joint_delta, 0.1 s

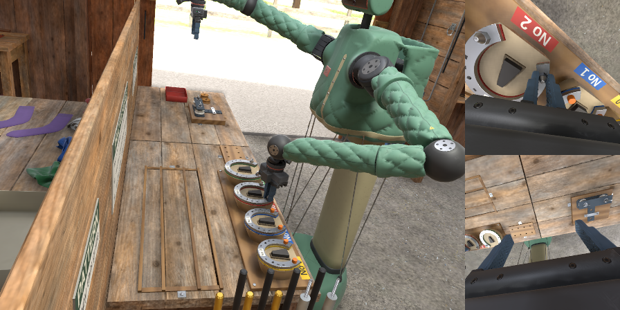R joints 111 51 -95 103 -75 98 -127, 755 -268 1370, 0 0 -100, 0 -100 0, 110. L joints 37 80 -63 128 -113 75 72, 508 435 933, 0 0 -100, -40 92 0, 14. Torso joints 827. Base. Camera 977 1530 1664, -24 -86 -44, -97 19 15

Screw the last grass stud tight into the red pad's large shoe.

L506500494500501500215495 B500500500
